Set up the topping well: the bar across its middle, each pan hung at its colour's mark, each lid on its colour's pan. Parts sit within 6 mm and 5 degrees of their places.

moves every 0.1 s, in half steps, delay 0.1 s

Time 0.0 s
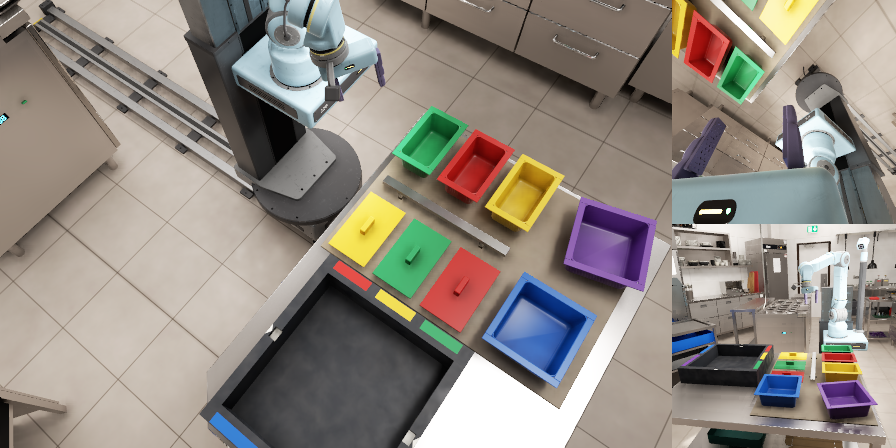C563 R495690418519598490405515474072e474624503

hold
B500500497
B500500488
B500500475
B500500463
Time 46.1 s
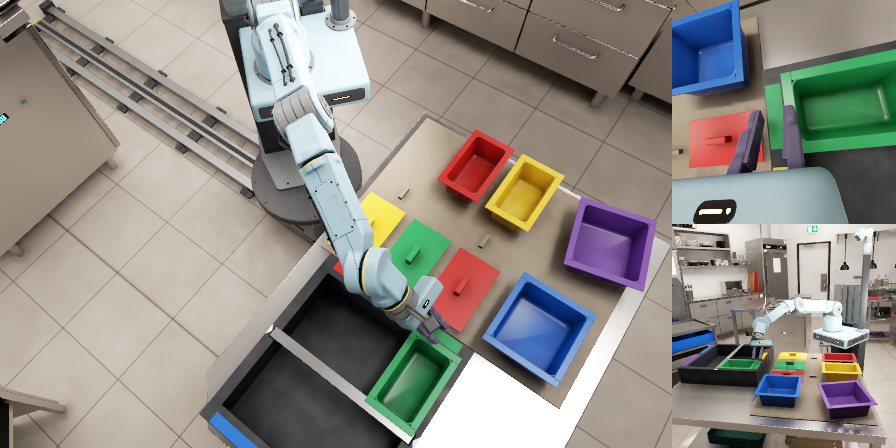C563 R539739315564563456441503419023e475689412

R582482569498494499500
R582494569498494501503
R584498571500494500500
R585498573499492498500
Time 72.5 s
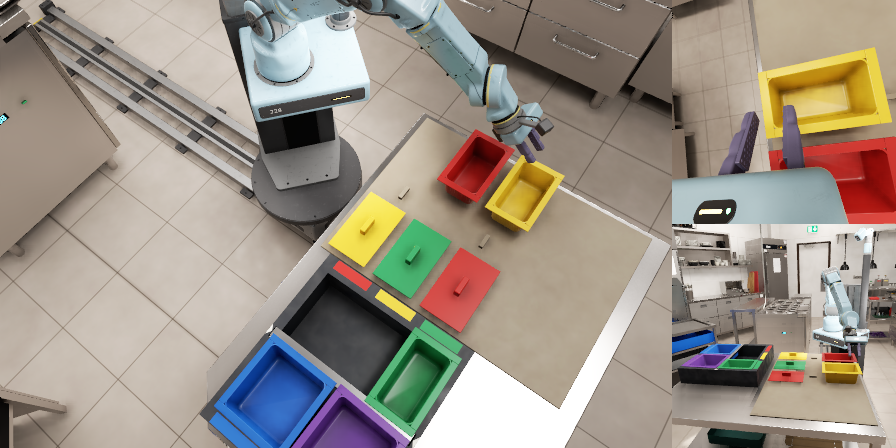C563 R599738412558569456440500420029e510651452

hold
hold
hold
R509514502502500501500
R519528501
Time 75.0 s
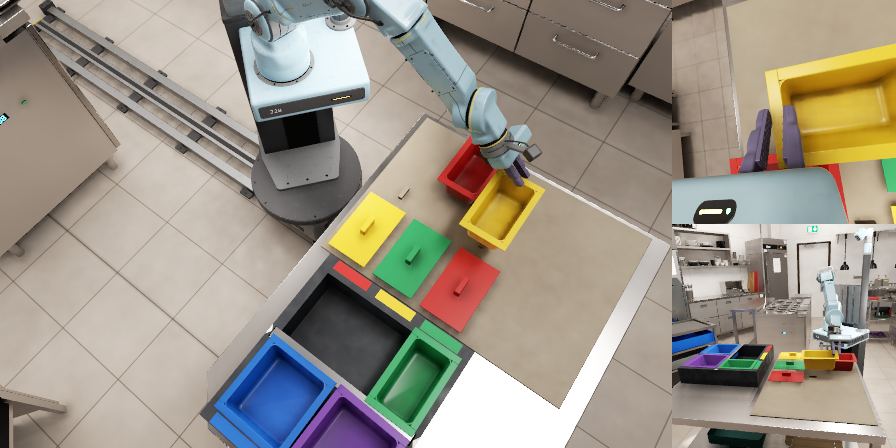C563 R586734394557570457440501420014e502648448

R427456432
R427460430
R424466429
R424472427
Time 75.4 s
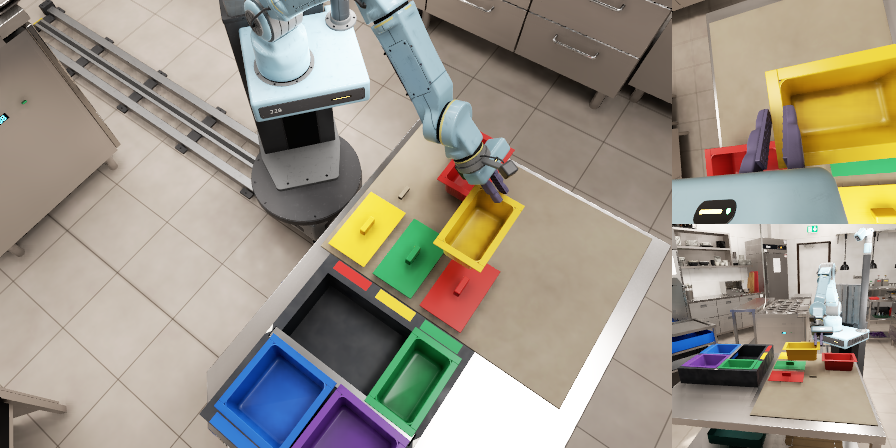C563 R570725379558570458440501420014e499643452

R422478428
R422484428
R421490426
R421494426
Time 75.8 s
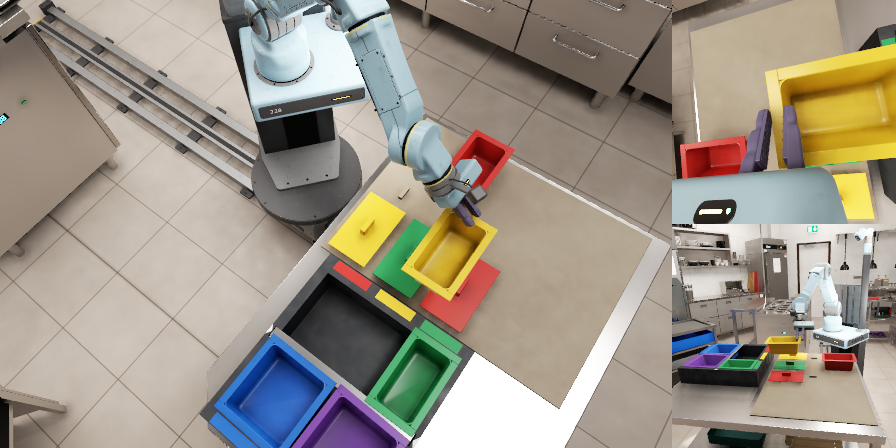C563 R551720361557570458440501420014e490644445

R422498428
R421502426
R424508427
R424512429
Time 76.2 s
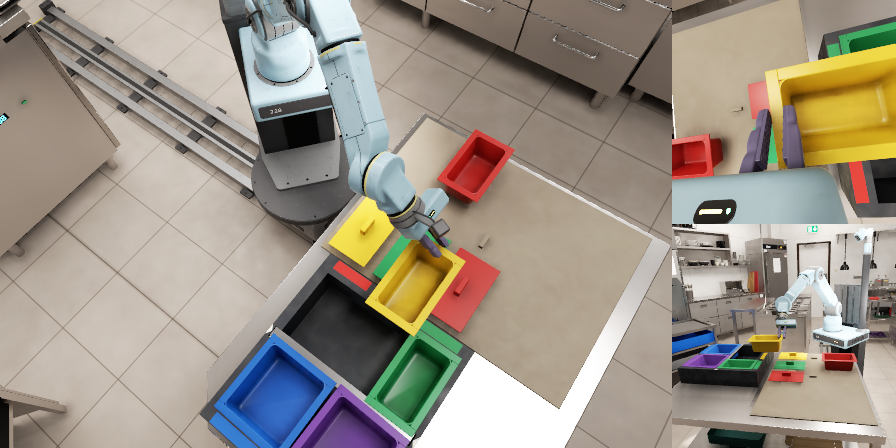C563 R536720347557570458440501420014e485648438

R427516432
R433520439
R451518454
R469512472499502498500
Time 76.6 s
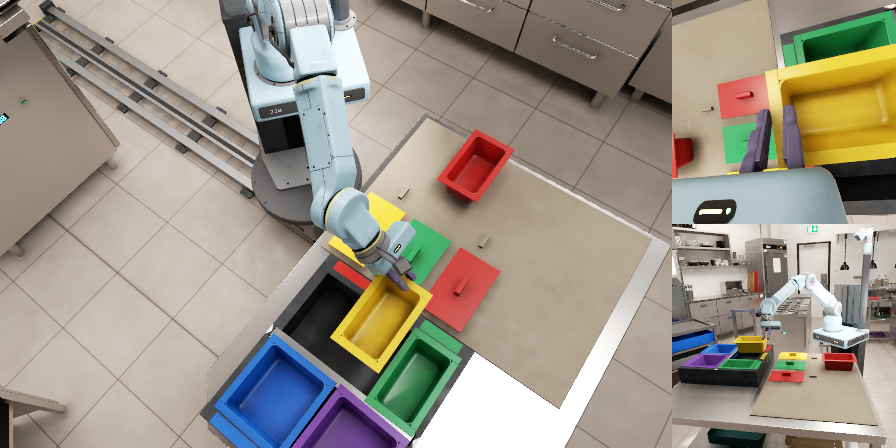C563 R521723332557570458440501420014e478657428

R486506488
R494502495500500500500
hold
hold
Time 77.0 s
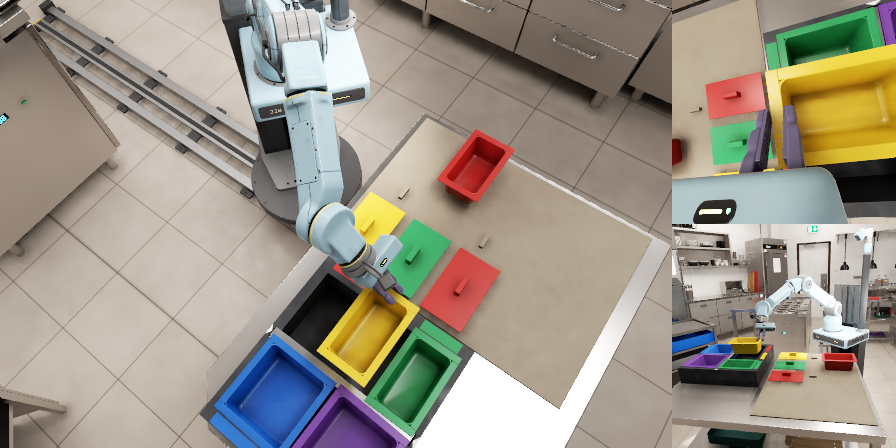C563 R516725328558570457439502421014e475660425

hold
R493516492
R489534485500498500500
R490556488
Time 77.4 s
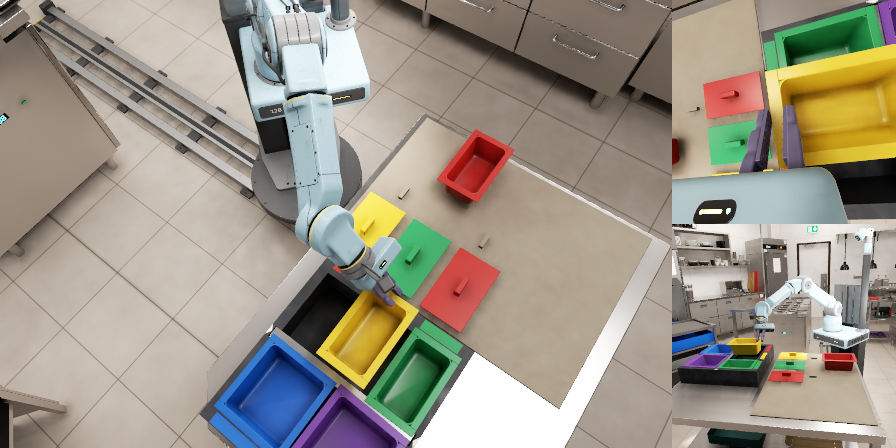C563 R515728327558570458439502421014e475661424

R497566497
R500566500
R500558500
R498540501
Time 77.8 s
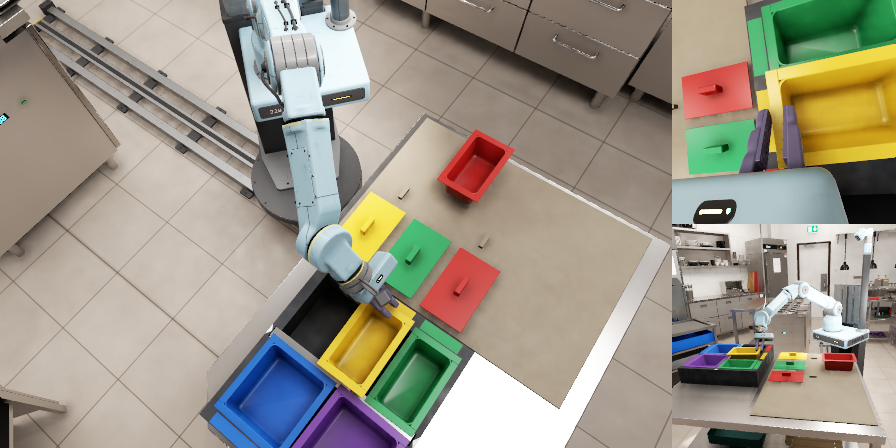C563 R515741326558570458440502420014e473668419

R498526501
R500510500
hold
hold
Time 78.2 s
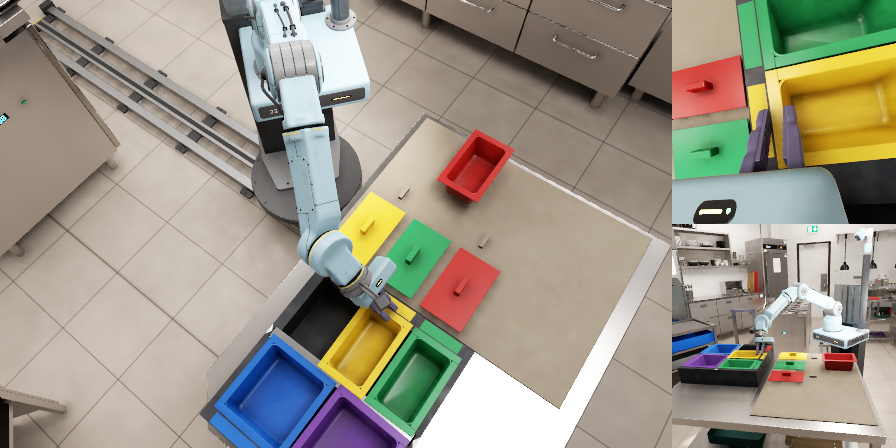C563 R515745326558570457440501420014e473671418

hold
R500502500502500499510
R500502500502500499509
hold
hold
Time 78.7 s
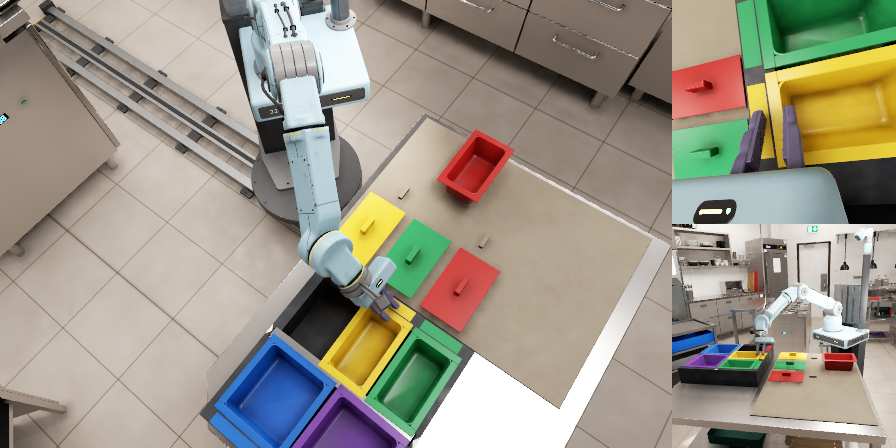C563 R515746326558570458440502420023e473671418

hold
hold
R500486500
R501474504
R510472520
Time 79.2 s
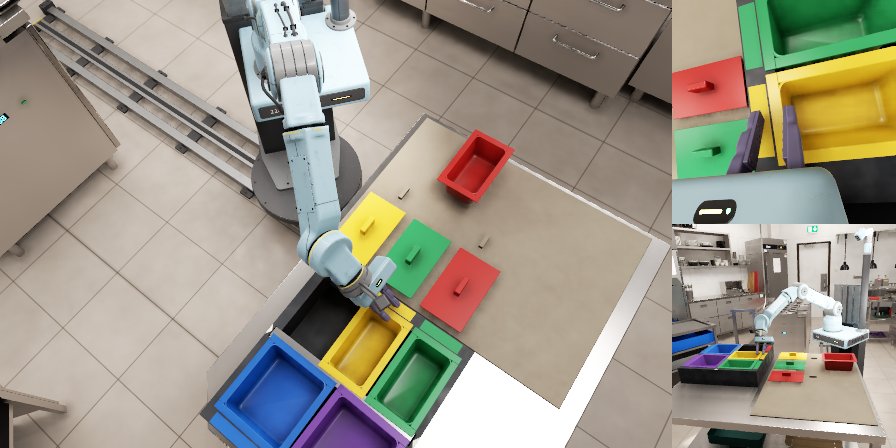C563 R515744326558570458440502420023e473671418

R522478537
R534476559
R543472575502500501500
R551478585
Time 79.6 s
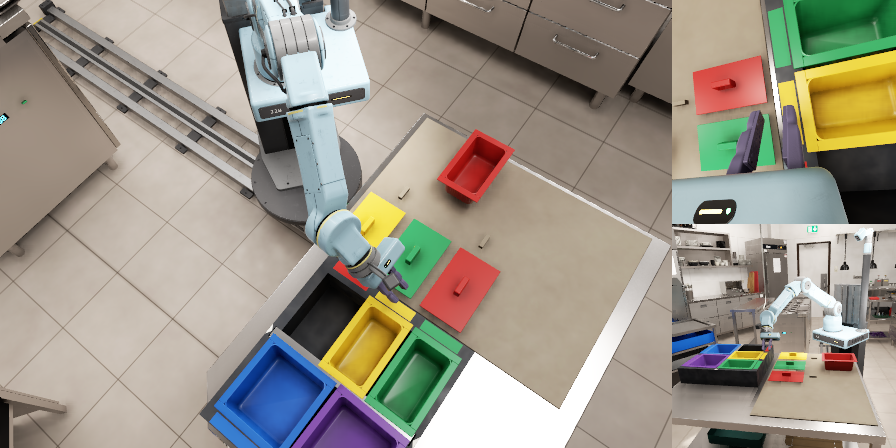C563 R520739336558570458440502420023e474662423

R552488589
R552496591501500502500
R551498593501500502503e500458535
R553502591502500501500e497466530
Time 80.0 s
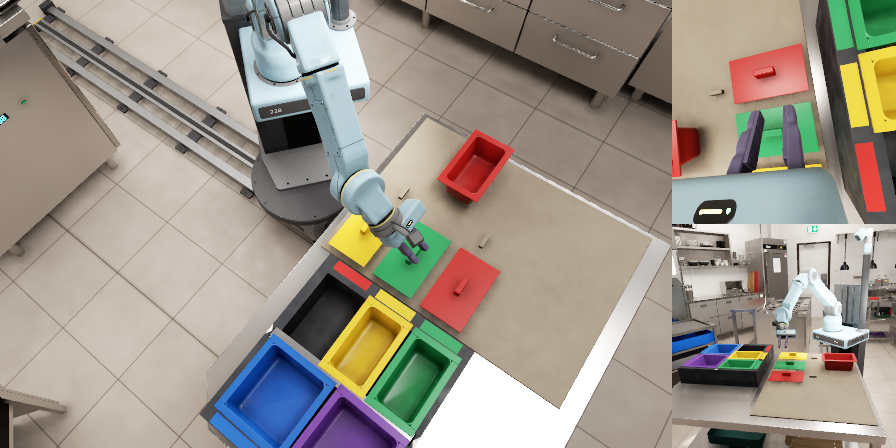C563 R532736355557571459440502420023e477650433

R549502587
R549500587502500501500e517472535
R546500584e549470552
R551498585501500502500
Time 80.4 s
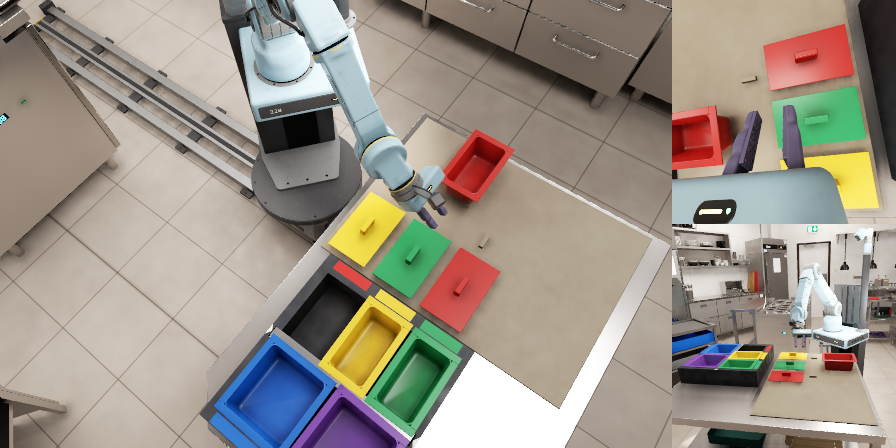C563 R542736374556572460440502420026e477643440

R554498590501500502503
R552498589
R552500591
R553500591501500502500
